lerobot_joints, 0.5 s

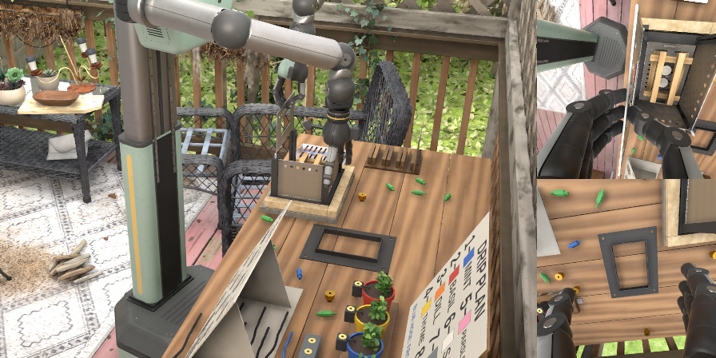R joints 90 12 -109 58 -73 10 34, 645 -123 251, -1 1 -100, -21 98 1, 126, tips 0 -74 145, 23 73 147, 0 73 147, -23 73 146. L joints 100 31 -110 126 -69 7 19, 363 98 306, -16 -8 -98, 95 27 -17, 0, tips 0 8 144, 23 -5 146, 0 -6 146, -23 -6 146. Torso joints 936. Base. Camera 1361 -1646 1113, -46 75 -47, 85 53 2
{"right_j1.pos": 89.7, "right_j2.pos": 12.3, "right_j3.pos": -109.4, "right_j4.pos": 57.6, "right_j5.pos": -73.1, "right_j6.pos": 10.4, "right_j7.pos": 34.5, "right_grip.pos": 100, "right_thumb_x.pos": 0.0, "right_thumb_y.pos": -74.5, "right_thumb_z.pos": 145.2, "right_index_x.pos": 23.0, "right_index_y.pos": 73.3, "right_index_z.pos": 146.8, "right_middle_x.pos": 0.0, "right_middle_y.pos": 73.1, "right_middle_z.pos": 146.7, "right_ring_x.pos": -23.0, "right_ring_y.pos": 73.5, "right_ring_z.pos": 146.2, "left_j1.pos": 100.2, "left_j2.pos": 31.3, "left_j3.pos": -109.6, "left_j4.pos": 125.8, "left_j5.pos": -68.6, "left_j6.pos": 7.4, "left_j7.pos": 19.4, "left_grip.pos": 0, "left_thumb_x.pos": 0.0, "left_thumb_y.pos": 7.8, "left_thumb_z.pos": 143.9, "left_index_x.pos": 23.0, "left_index_y.pos": -5.4, "left_index_z.pos": 146.2, "left_middle_x.pos": 0.0, "left_middle_y.pos": -6.1, "left_middle_z.pos": 145.9, "left_ring_x.pos": -23.0, "left_ring_y.pos": -6.4, "left_ring_z.pos": 145.8, "t1.pos": 935.6, "forward.pos": 0.0, "left.pos": 0.0, "turn_left.pos": 0.0}

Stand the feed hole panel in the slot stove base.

{"right_j1.pos": 89.7, "right_j2.pos": 12.3, "right_j3.pos": -109.4, "right_j4.pos": 57.7, "right_j5.pos": -73.1, "right_j6.pos": 10.4, "right_j7.pos": 34.5, "right_grip.pos": 100, "right_thumb_x.pos": 0.0, "right_thumb_y.pos": -74.4, "right_thumb_z.pos": 145.4, "right_index_x.pos": 23.0, "right_index_y.pos": 72.8, "right_index_z.pos": 146.9, "right_middle_x.pos": 0.0, "right_middle_y.pos": 73.2, "right_middle_z.pos": 146.9, "right_ring_x.pos": -23.0, "right_ring_y.pos": 72.9, "right_ring_z.pos": 146.3, "left_j1.pos": 99.1, "left_j2.pos": 28.2, "left_j3.pos": -110.3, "left_j4.pos": 123.3, "left_j5.pos": -69.4, "left_j6.pos": 7.3, "left_j7.pos": 20.0, "left_grip.pos": 0, "left_thumb_x.pos": 0.0, "left_thumb_y.pos": -19.3, "left_thumb_z.pos": 126.9, "left_index_x.pos": 23.0, "left_index_y.pos": 10.8, "left_index_z.pos": 138.0, "left_middle_x.pos": 0.0, "left_middle_y.pos": 6.9, "left_middle_z.pos": 140.0, "left_ring_x.pos": -23.0, "left_ring_y.pos": 10.0, "left_ring_z.pos": 137.4, "t1.pos": 935.6, "forward.pos": 0.1, "left.pos": 0.0, "turn_left.pos": 0.0}
